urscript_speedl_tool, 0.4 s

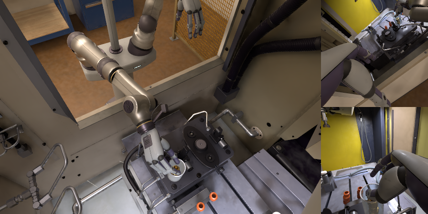R 71 702 233, 67 65 -36, -15 -36 -92, 13, tips 17 27 137, 25 76 138, 6 36 98, -11 31 88. L 121 553 789, 0 100 0, -44 0 90, 106, tips 17 12 136, 28 -115 137, 5 -116 138, -18 -116 134. Camera 811, 2 83 56, 100 -3 0

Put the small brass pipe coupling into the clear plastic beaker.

speedl(in_tool([0.014, 0.008, -0.013, -0.02, 0.04, -0.04]), a=5) # right
rq_move(223) # right
set_thumb([0.000, 0.000, 0.000]) # right
set_index([0.000, 0.000, 0.000]) # right
set_middle([0.000, 0.000, 0.000]) # right
set_ring([0.000, 0.000, 0.000]) # right
speedl(in_tool([0.000, 0.000, 0.000, 0.00, 0.00, 0.00]), a=5) # left
rq_move(0) # left
set_thumb([0.000, 0.000, 0.000]) # left
set_index([0.000, 0.000, 0.000]) # left
set_middle([0.000, 0.000, 0.000]) # left
set_ring([0.000, 0.000, 0.000]) # left
